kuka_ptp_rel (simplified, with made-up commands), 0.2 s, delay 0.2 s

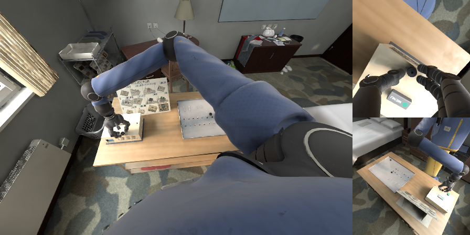R joints 89 8 -108 98 -72 -4 78, 663 129 926, 0 0 -100, -21 98 0, 28, tips 0 -26 176, 15 24 178, -15 24 178. Torso joints 837. Base. Head -26 53. Camera 125 -35 1645, 54 -26 -80, -43 -90 0

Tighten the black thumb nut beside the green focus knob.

PTP_REL {A1 1.72, A2 -0.81, A3 -2.28, A4 0.29, A5 2.13, A6 0.98, A7 -20.64}
GRIP(28.5)
